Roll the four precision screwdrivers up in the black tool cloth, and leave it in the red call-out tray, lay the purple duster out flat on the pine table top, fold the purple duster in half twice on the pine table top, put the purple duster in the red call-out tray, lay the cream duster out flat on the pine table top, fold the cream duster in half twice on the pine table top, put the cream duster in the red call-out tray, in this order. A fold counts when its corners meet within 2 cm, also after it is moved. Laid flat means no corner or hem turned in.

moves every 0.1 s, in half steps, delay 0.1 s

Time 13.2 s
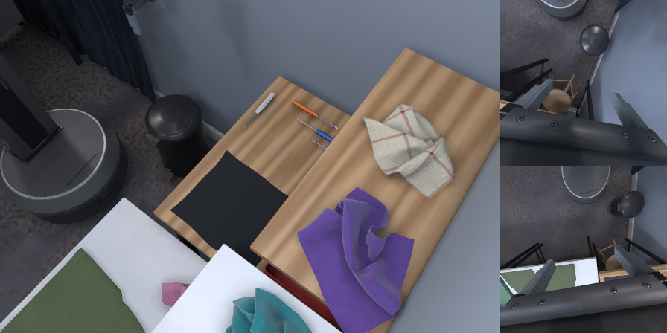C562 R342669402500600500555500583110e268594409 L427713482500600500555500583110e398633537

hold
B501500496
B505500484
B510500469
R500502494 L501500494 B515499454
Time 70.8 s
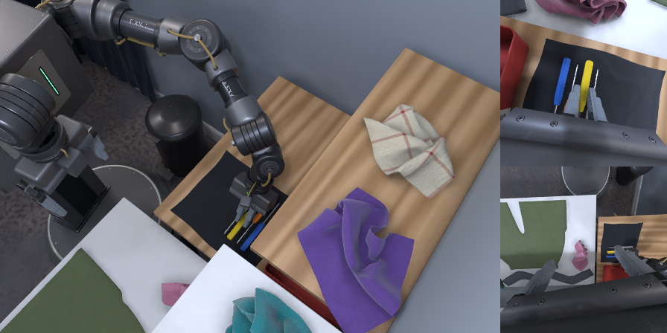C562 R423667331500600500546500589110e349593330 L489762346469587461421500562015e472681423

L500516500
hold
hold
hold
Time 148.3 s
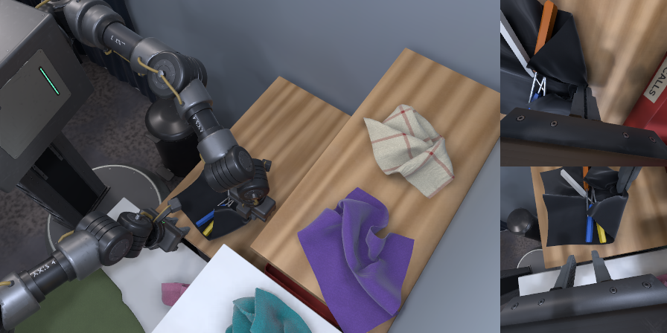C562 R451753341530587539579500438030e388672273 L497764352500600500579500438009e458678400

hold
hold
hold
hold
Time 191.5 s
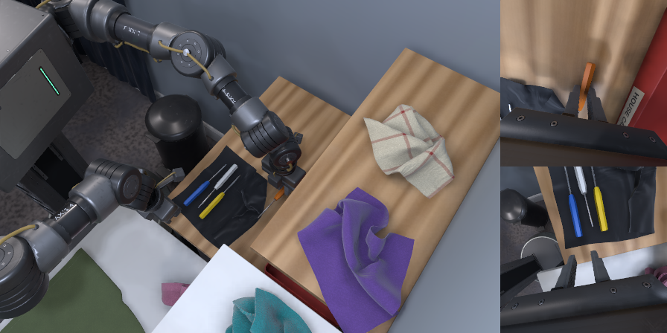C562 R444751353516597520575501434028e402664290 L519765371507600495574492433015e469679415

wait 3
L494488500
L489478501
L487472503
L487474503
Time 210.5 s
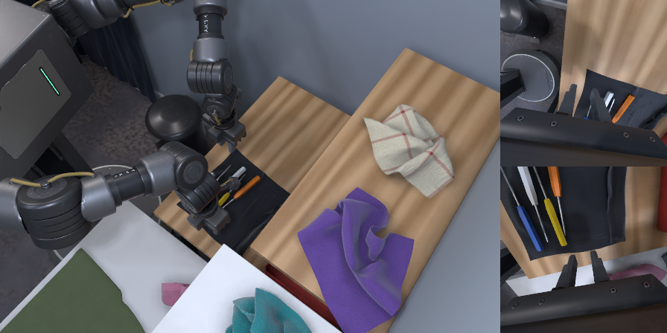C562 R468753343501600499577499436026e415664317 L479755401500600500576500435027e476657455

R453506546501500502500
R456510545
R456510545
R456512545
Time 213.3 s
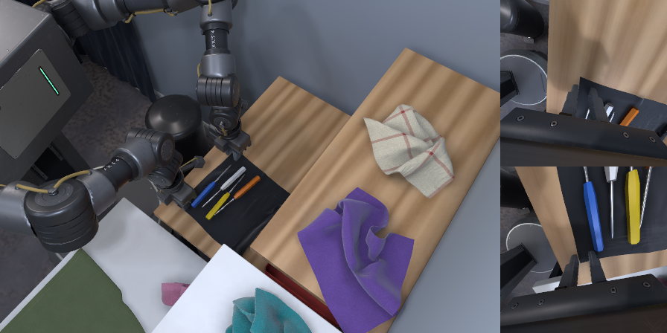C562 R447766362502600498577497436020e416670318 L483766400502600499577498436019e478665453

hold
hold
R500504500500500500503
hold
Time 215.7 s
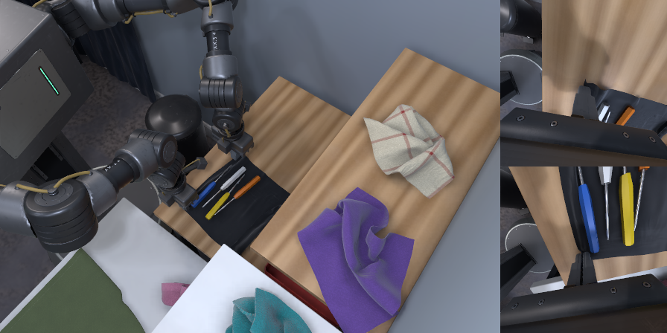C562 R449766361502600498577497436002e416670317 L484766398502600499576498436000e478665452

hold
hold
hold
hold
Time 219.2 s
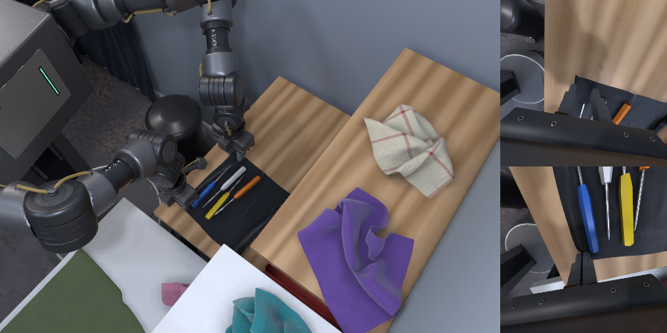C562 R449766361502600498577497436002e416670317 L485763398501600500576499436028e477664452

hold
hold
hold
hold
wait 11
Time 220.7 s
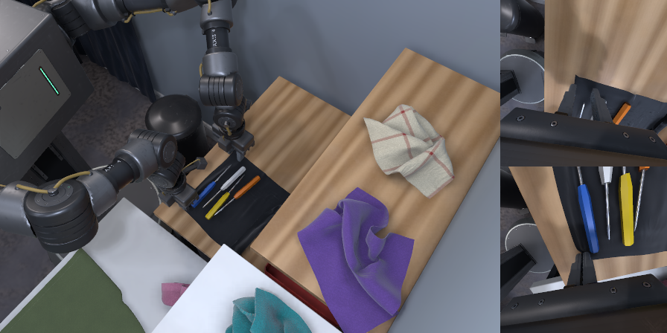C562 R449766361502600498577497436002e416670317 L485763398501600500576499436028e477664451

hold
hold
hold
hold
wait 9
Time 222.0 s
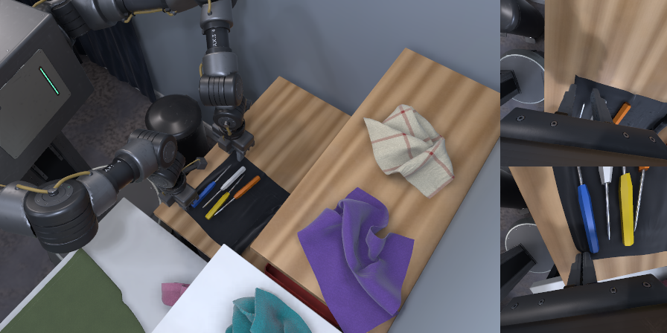C562 R449766361502600498577497436002e416670317 L485763398501600500576499436028e477664451

hold
hold
hold
hold
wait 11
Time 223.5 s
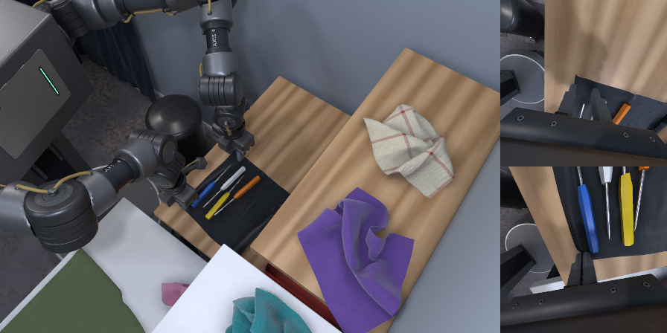C562 R449766361502600498577497436002e416670317 L485763398501600500576499436028e477664451

L500506498
L500514498501500502500
L500518498
L502516499
L502510500
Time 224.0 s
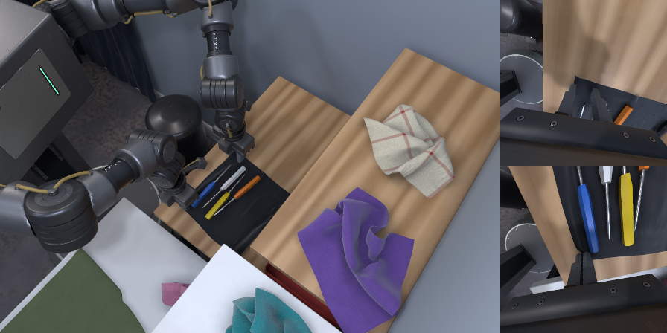C562 R449766361502600498577497436002e416670317 L485766398499600500576501436028e477666450

L500506500
hold
hold
hold
hold
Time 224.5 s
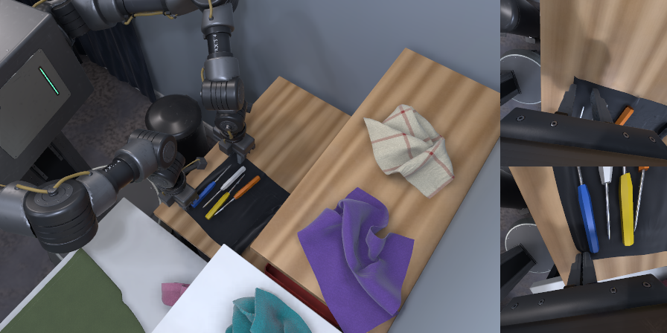C562 R449766361503600498577497436002e416670317 L485766398500600500576500436028e477666450

hold
L500504500502500500496
hold
hold
hold
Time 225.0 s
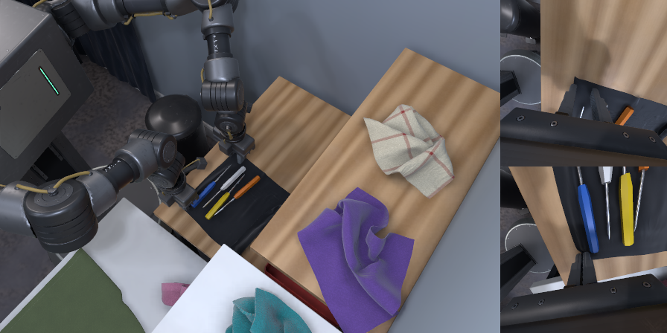C562 R449766361503600498577497436002e416670317 L485766398500600501576501436024e477666450

L500504500500500502496
hold
L502504500
L502504500500500500497
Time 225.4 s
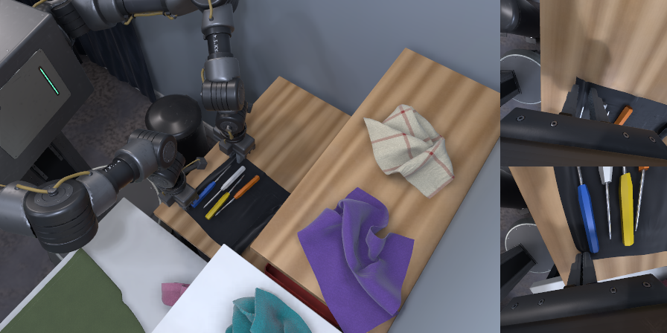C562 R449766361503600498577497436002e416670317 L485766398499600500576501436020e477666450

hold
L500504500
L500504500500500500496
L502504499
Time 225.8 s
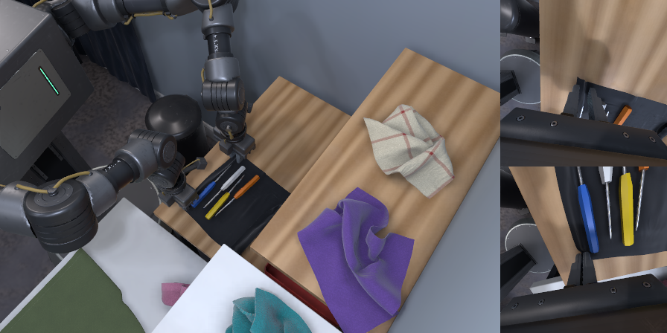C562 R449766361503600498577497436002e416670317 L485766398500600500576500436013e477666450

hold
L502504499500500502497
L500504500500500500497
L500504500
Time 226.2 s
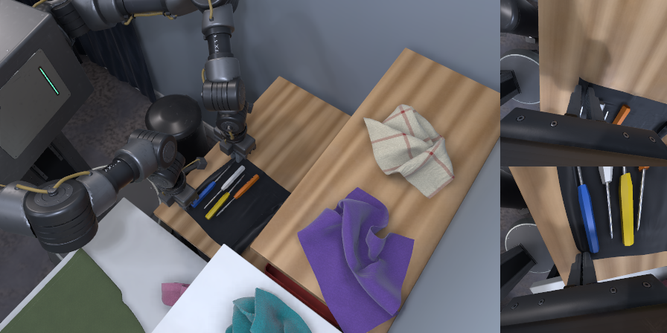C562 R449766361503600498577497436002e416670317 L485766397499600500577501436010e477666450

hold
L502504500501500502497
L502504500500500502506
hold
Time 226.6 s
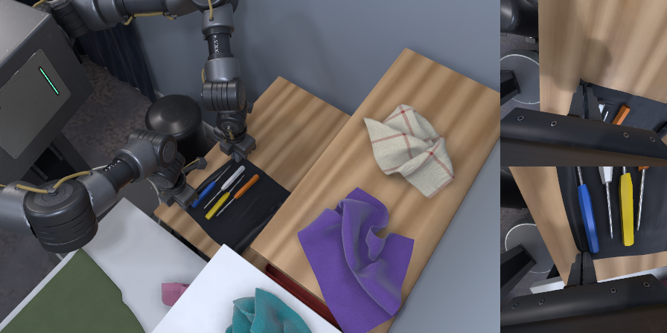C562 R449766361503600498577497436002e416670317 L485766397499600500577501436005e477666450

L500504500500500500500
L500504500502500500497
L502504499
L502504499500500500500
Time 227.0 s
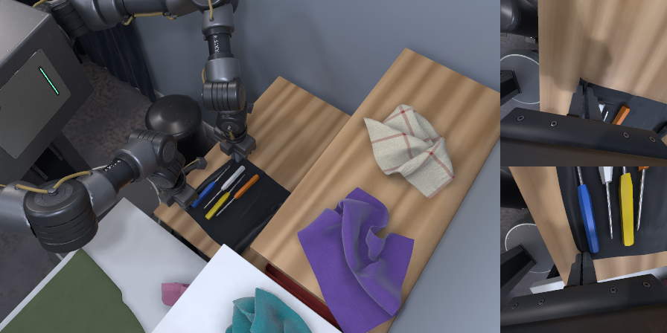C562 R449766361503600498577497436002e416670317 L485766397499600501577501436002e477666449

L500504500500500500505
L500504500
hold
L500504500500500500497
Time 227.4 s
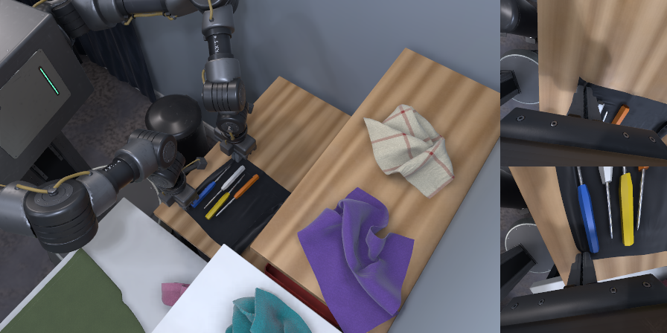C562 R449766361503600498577497436002e416670317 L485766397500600501577501436003e477666449

hold
hold
L502504499
hold
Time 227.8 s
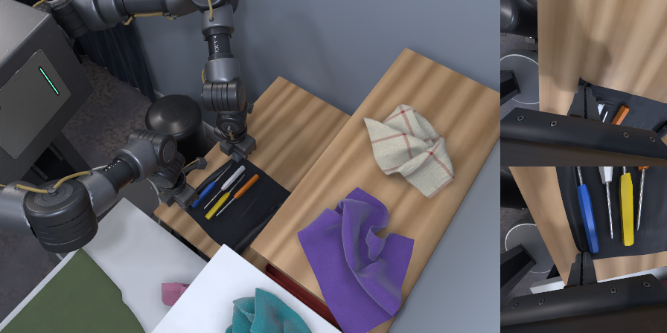C562 R449766361503600498577497436002e416670317 L485766397500600501577501436002e477666449

hold
L500504500500500500504
hold
hold
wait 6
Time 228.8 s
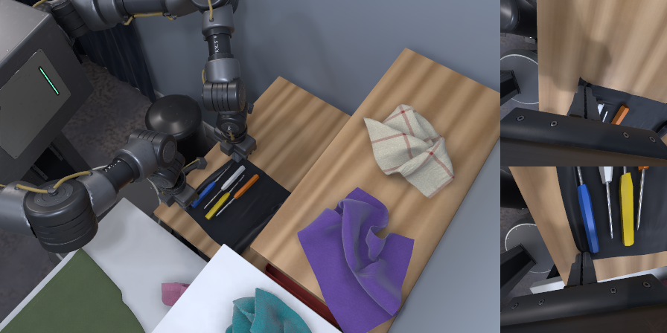C562 R449766361503600498577497436002e416670317 L486766397500600501577501436002e477666449

hold
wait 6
R503498497501500502500 L502500499
R506492493503502505500 L507496496
R510488492 L510492492e497490495
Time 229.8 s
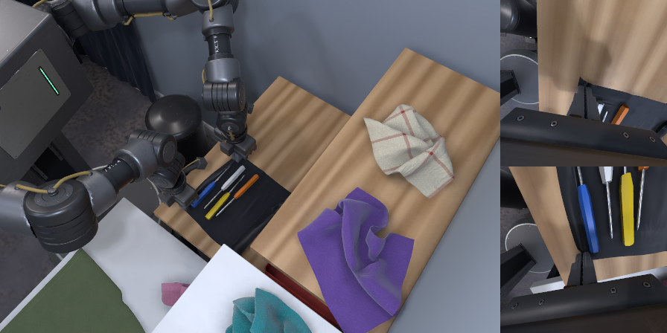C562 R449766361502600499577498436002e416669317 L486766397500600501577501436002e477666449

R510486492501500502500 L508488492e497488495
R511484490501500502500 L508488492498500500500e497490495
R513482489 L510488492
R516484487 L513490491
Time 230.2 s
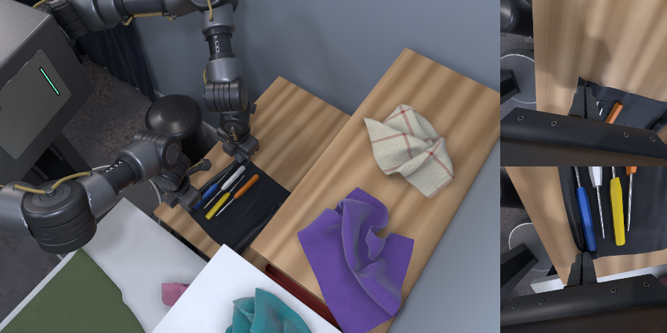C562 R452763359499600500576501435002e415668317 L488764395500600500577500436002e477664448

R517482488 L513490489
R516484487 L513492489
R516484487 L513490491
R516486485 L513490491
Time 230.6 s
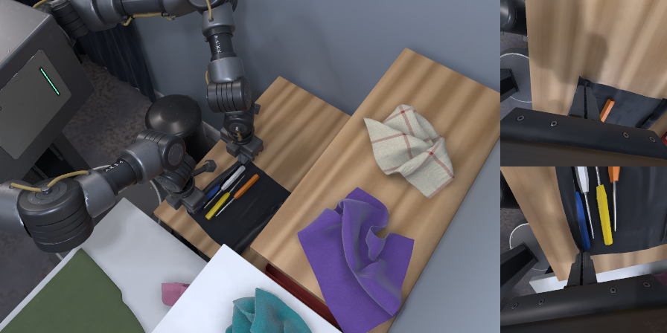C562 R455759356499600500576501435002e415665317 L491762393500600500577500436002e476663446

R518486486 L513490489
R518486484 L513490489
R518486486 L513488489
R516486485 L513488489
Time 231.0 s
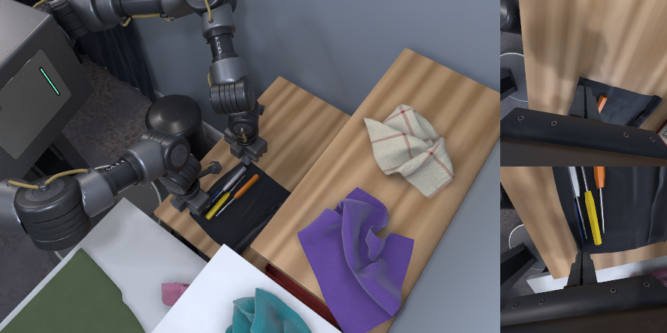C562 R458757354499600500576501435002e415664317 L493760391500600500576500436002e476663444

R518486486 L514490487
R518486486 L514490487
R518488486 L513490489
R511492490 L510492494
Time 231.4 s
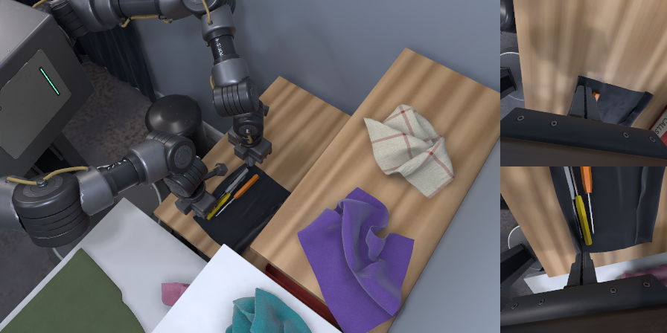C562 R462754350499600500576501435002e415662318 L496757389500600500577500436002e475662441

hold
hold
hold
R508506494 L503504495
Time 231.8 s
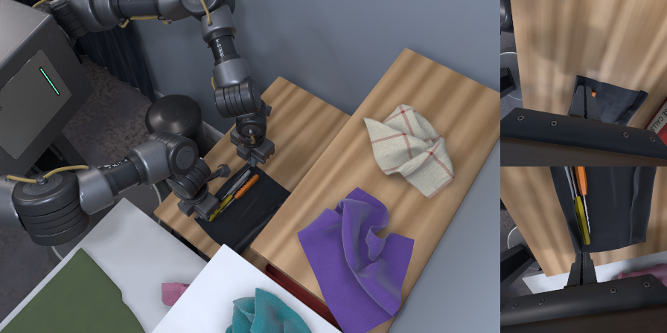C562 R463753350499600500576501435002e415662318 L497757388500600500577500436002e475662440

R513512489 L509508490
R516518485499498498500 L511510488
R517518488 L513508489
R515518489 L511508490
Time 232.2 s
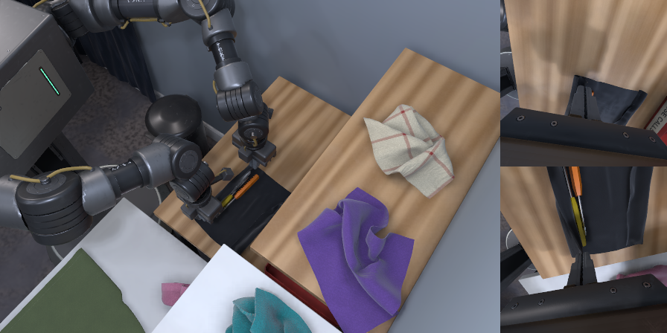C562 R466756347500600500577500436002e415665319 L499758386499600500577500436002e475663437

R513518491 L510508492500500498500
R510520492 L510510492
R510520492 L508508492
L505506495
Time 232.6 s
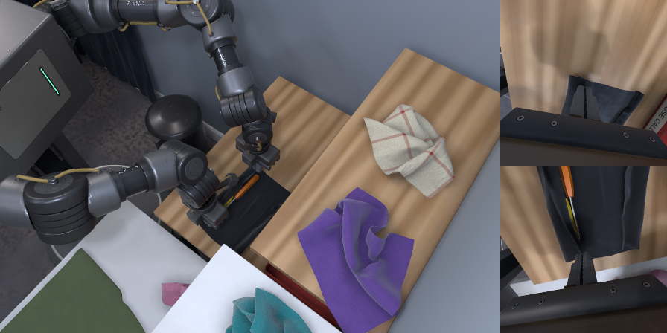C562 R469759346500600500577499436002e416668320 L501760385500600500577500436002e474665435

hold
R500500500
hold
R500500500
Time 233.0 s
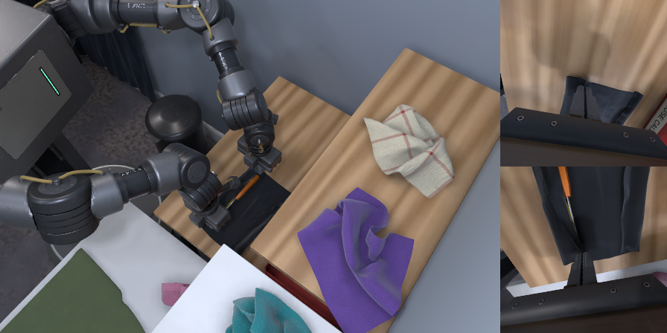C562 R469761345500600499577499436002e417668321 L501761384500600500577500436002e474665434

hold
hold
hold
hold
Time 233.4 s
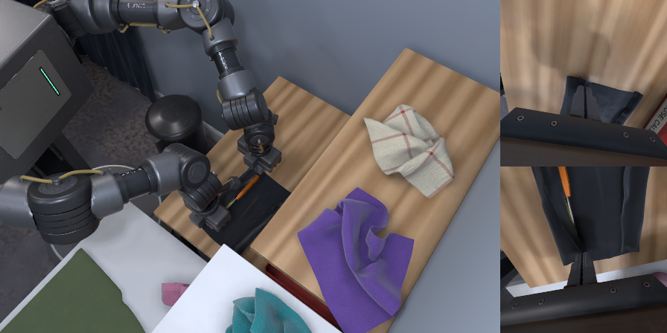C562 R469761345500600500577499436002e417668321 L501761384500600500577500436002e474665434

hold
hold
hold
hold
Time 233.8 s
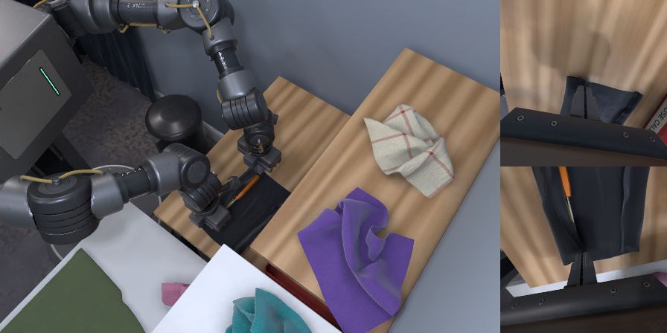C562 R469761345500600500577499436002e417668321 L501761384500600500577500436002e474665434

hold
hold
hold
hold
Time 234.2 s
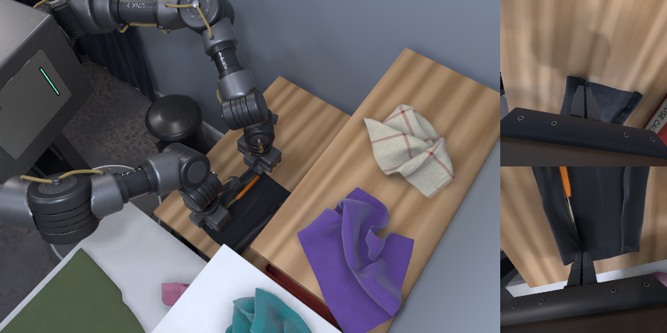C562 R469761345500600500577499436002e417668321 L501761384500600500577500436002e474665434

hold
hold
hold
hold
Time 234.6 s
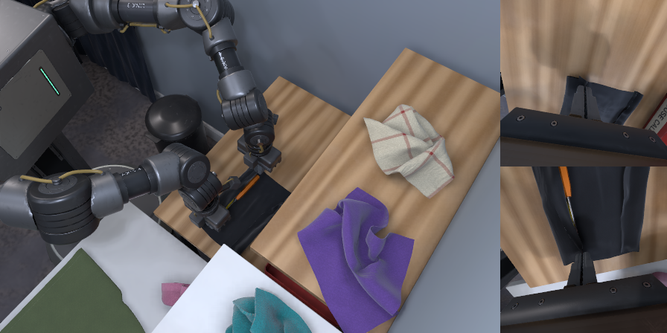C562 R469761345500600500577499436002e417668321 L501761384500600500577500436002e474665434

hold
hold
hold
hold
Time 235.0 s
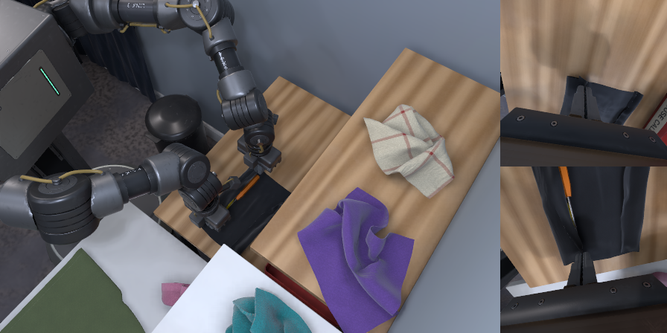C562 R469761345500600500577499436002e417668321 L501761384500600500577500436002e474665434

R500502498505500505500 L504500499505500505500
R503504495510500511500 L507502496510500511500
R508506492511502513500 L510504492511500513500
R508506494511502513500 L510504492511500513500e482530440
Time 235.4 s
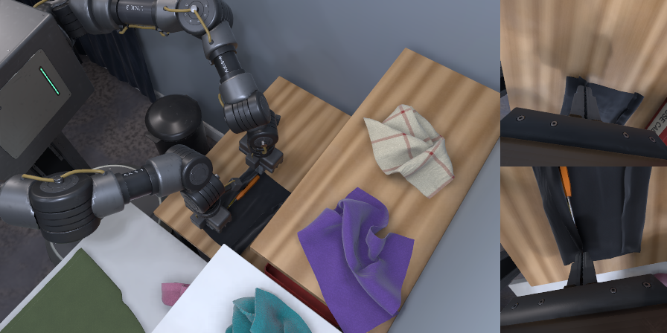C562 R470761344496600504577506436002e417671323 L502761384495600504576506436002e472668427

R505506495509500515500 L509504496511500513500
R505504495509500513500 L507500496509500513500
L503498495
hold
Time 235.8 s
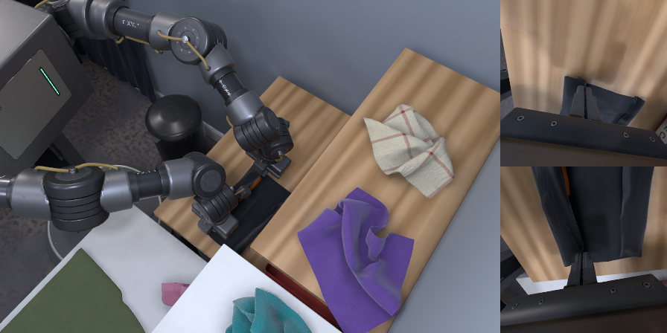C562 R471762343487599510575516436002e419674329 L504761383487599510575517436002e469673417

hold
hold
L500500500
hold
